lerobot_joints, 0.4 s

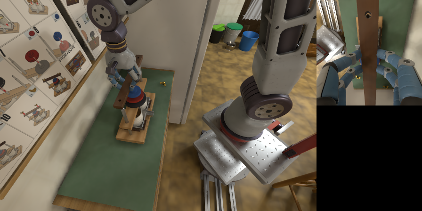R joints 40 15 105 -1 60 1, 638 -314 303, -2 0 -100, 77 -64 -1, 25, tips 18 -20 145, 18 21 146, -18 20 145, -18 -20 146. Torso joints 454. Base. Camera 742 97 688, -31 -53 -79, -86 51 0
{"j1.pos": 39.6, "j2.pos": 15.4, "j3.pos": 105.5, "j4.pos": -0.5, "j5.pos": 60.0, "j6.pos": 0.6, "grip.pos": 20, "thumb_x.pos": 18.2, "thumb_y.pos": -20.2, "thumb_z.pos": 145.4, "index_x.pos": 18.4, "index_y.pos": 20.6, "index_z.pos": 145.7, "middle_x.pos": -18.4, "middle_y.pos": 20.4, "middle_z.pos": 145.4, "ring_x.pos": -18.4, "ring_y.pos": -20.4, "ring_z.pos": 145.8, "t1.pos": 454.2, "forward.pos": 0.0, "left.pos": 0.0, "turn_left.pos": 0.0}

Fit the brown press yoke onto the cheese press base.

{"j1.pos": 39.4, "j2.pos": 15.7, "j3.pos": 105.7, "j4.pos": -0.6, "j5.pos": 59.4, "j6.pos": 0.8, "grip.pos": 8, "thumb_x.pos": 18.2, "thumb_y.pos": 13.5, "thumb_z.pos": 126.6, "index_x.pos": 18.4, "index_y.pos": -25.6, "index_z.pos": 115.5, "middle_x.pos": -18.4, "middle_y.pos": -27.0, "middle_z.pos": 114.7, "ring_x.pos": -18.4, "ring_y.pos": 26.0, "ring_z.pos": 115.4, "t1.pos": 454.2, "forward.pos": 0.0, "left.pos": 0.0, "turn_left.pos": 0.0}
